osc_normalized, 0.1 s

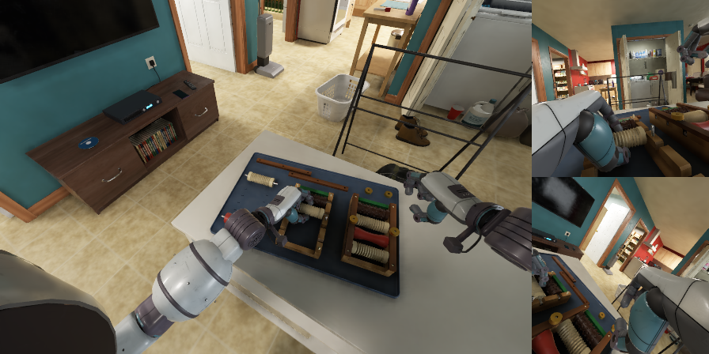R 640 -208 961, 34 17 -92, 83 41 38, 11, tips 24 36 134, 26 81 135, 8 55 93. L 607 50 823, 40 -53 -75, -89 -2 -46, 17, tips 21 -33 153, 23 -83 154, 9 -56 78. Camera 171 28 1472, 61 23 -76, 36 -93 0

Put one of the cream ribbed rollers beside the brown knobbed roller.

[0.000, 0.000, 0.000, 0.000, 0.000, 0.000, 0.81, 0.000, 0.000, 0.000, 0.000, 0.000, 0.000, 0.000, 0.000, 0.000, 0.000, 0.000, 0.000, 0.000, 0.000, 0.000, 0.97, -0.006, 0.031, 0.006, -0.005, -0.028, 0.006, 0.000, 0.000, 0.000]
